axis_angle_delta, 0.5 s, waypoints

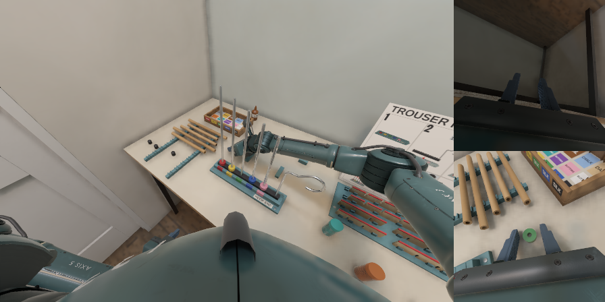R 614 -5 800, 56 48 -67, 65 -76 0, 40. L 258 166 708, 71 -22 -67, 29 96 0, 35. Base. Head 3 46. Camera 110 4 1288, 70 3 -72, 5 -100 0

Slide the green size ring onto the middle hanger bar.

right position: -0.1 0.0 -0.6; gripper: 0.0
left position: 0.0 0.0 0.0; rotation: -0.97 0.13 0.20 0.2
base: 0.0 0.0 0.0
head: 0.2 -0.1
